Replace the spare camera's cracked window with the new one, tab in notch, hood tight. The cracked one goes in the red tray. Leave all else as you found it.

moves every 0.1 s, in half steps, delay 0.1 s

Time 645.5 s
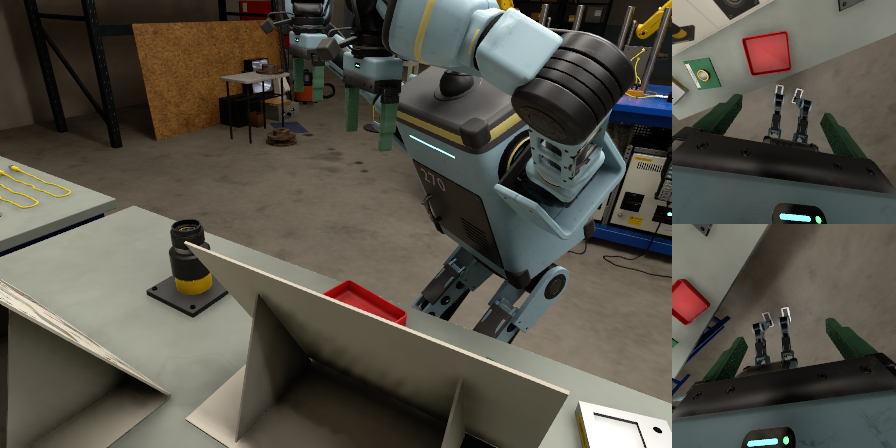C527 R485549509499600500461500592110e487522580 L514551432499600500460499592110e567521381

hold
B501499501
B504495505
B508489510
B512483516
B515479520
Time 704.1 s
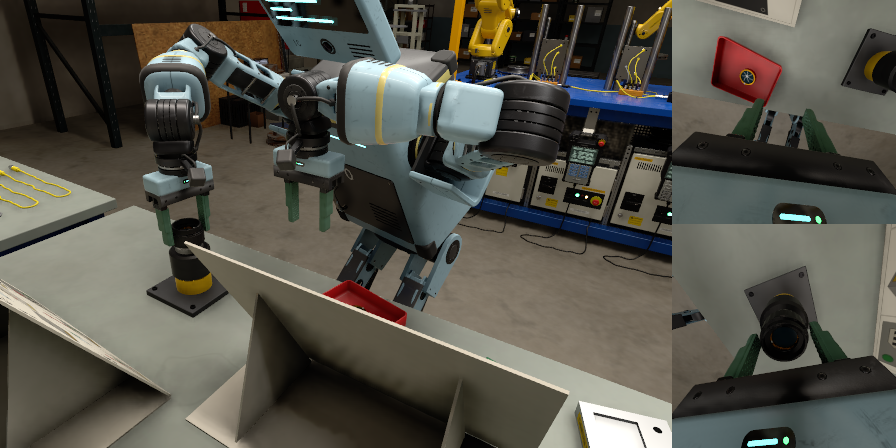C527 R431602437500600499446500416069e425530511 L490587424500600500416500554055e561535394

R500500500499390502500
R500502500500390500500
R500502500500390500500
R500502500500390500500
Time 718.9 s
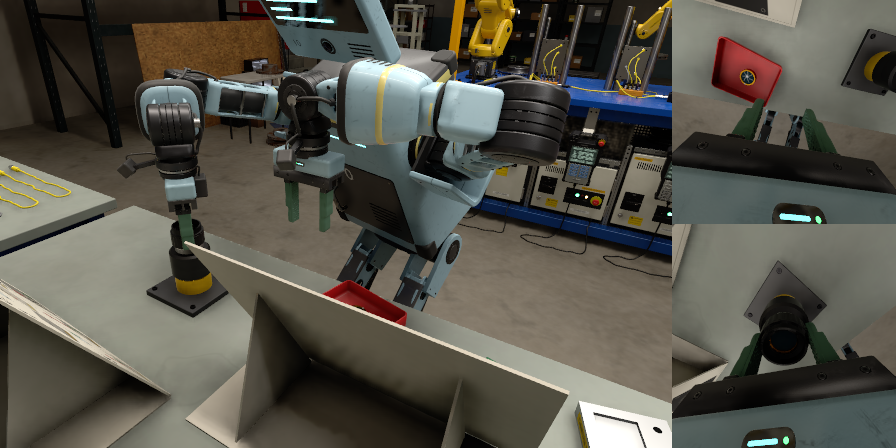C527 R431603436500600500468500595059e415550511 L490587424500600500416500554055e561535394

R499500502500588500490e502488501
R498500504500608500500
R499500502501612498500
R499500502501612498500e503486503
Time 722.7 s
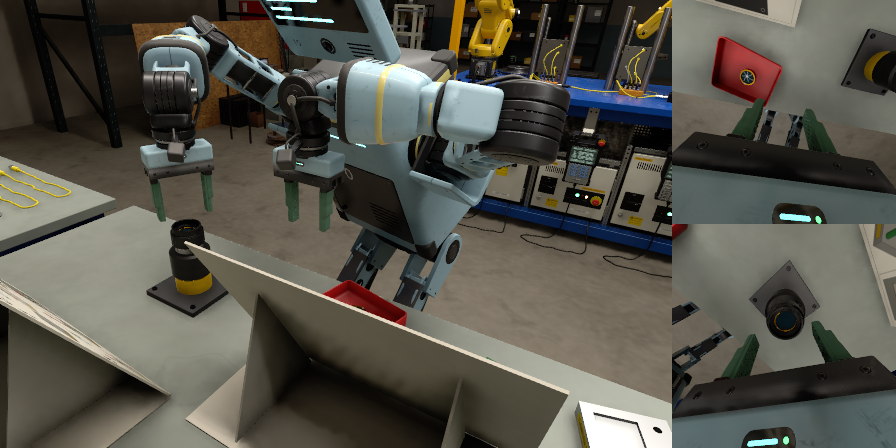C527 R432589439500600499417500444075e426525514 L490587424500600500416500554055e561535394

R522462560502452501500
R522474555500458500500
R515486541500472500500e478498536
R509494526500482500500e480508520
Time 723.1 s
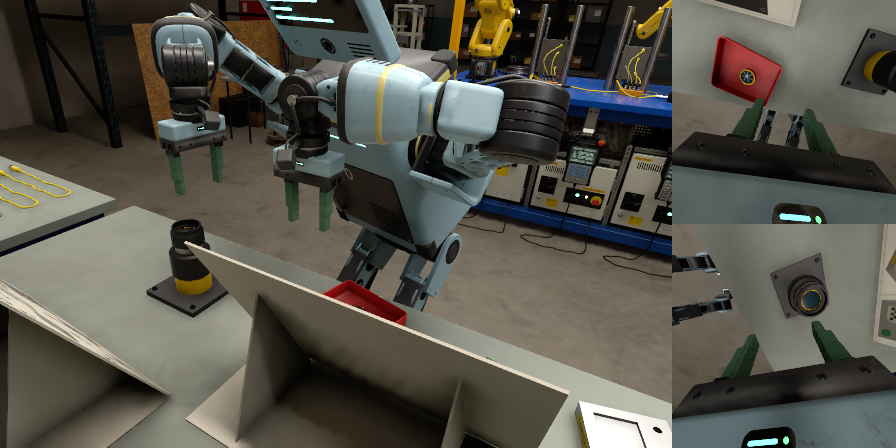C527 R437581451500600499440499420075e422519525 L490587424500600500416500554055e561535394

R503498512
hold
hold
hold
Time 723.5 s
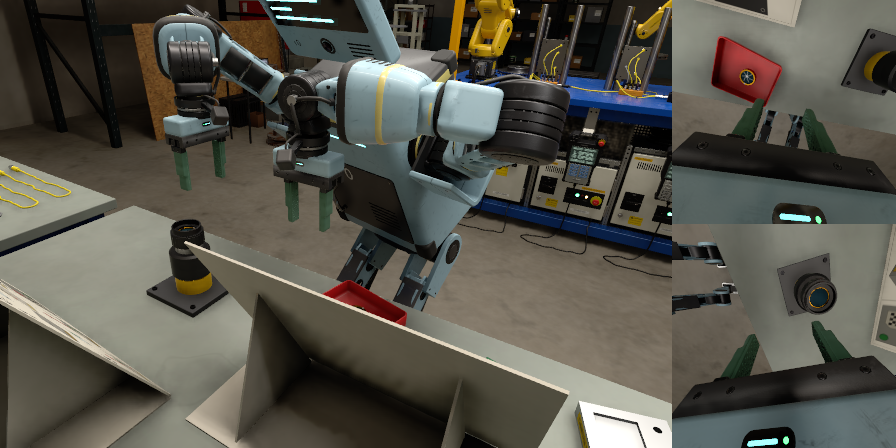C527 R437581453500600499444499417075e420520528 L490587424500600500416500554055e561535394

hold
hold
hold
hold
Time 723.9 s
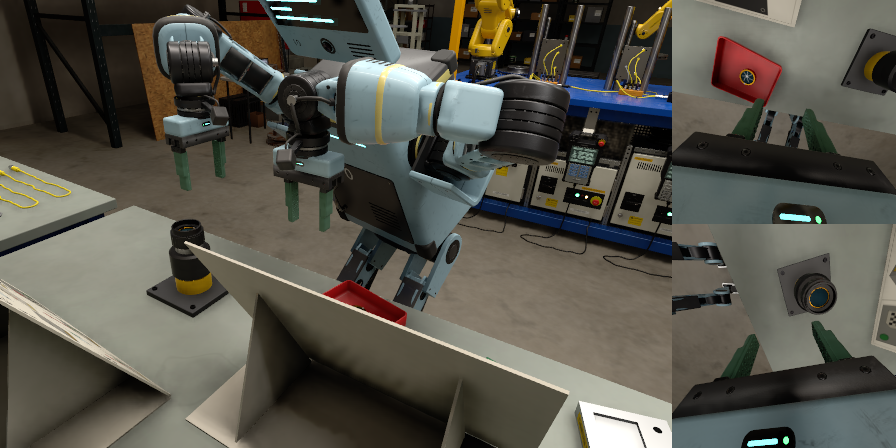C527 R437581453500600499444499417075e420520528 L490587424500600500416500554055e561535394

hold
hold
hold
hold
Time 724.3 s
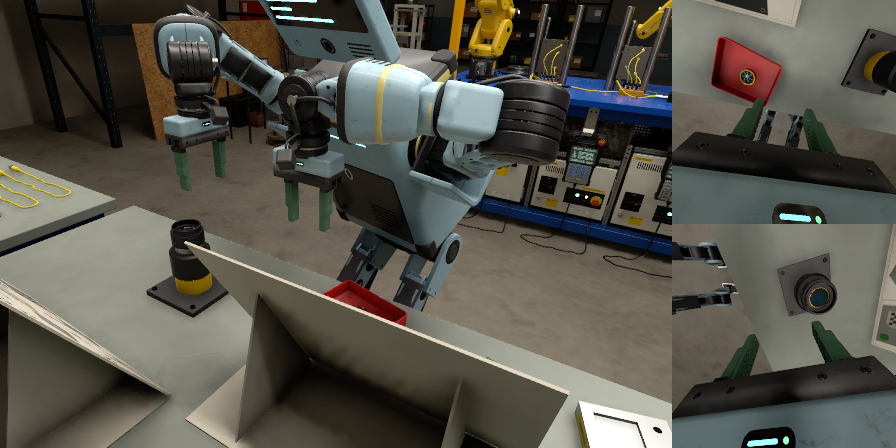C527 R437581453500600499444499417075e420520528 L490587424500600500416500554055e561535394

done
